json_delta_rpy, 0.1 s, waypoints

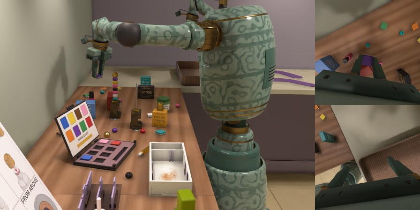R 409 -281 238, 25 9 -97, 34 -94 0, 110. L 550 326 142, 17 -3 -98, -16 -99 0, 28. Base. Camera -485 1662 499, 46 -84 -28, -88 -48 2

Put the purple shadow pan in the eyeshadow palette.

{"right": {"position": {"x": -0.4, "y": 0.1, "z": 0.3}, "rotation": {"roll": -0.3, "pitch": 0.2, "yaw": -0.3}}, "left": {"position": {"x": -38.8, "y": 69.9, "z": -0.7}, "rotation": {"roll": 0.1, "pitch": 0.2, "yaw": 1.0}, "grip": 0.21}, "base": {"forward": 0.3, "left": -0.3, "turn_left": 0.0}}
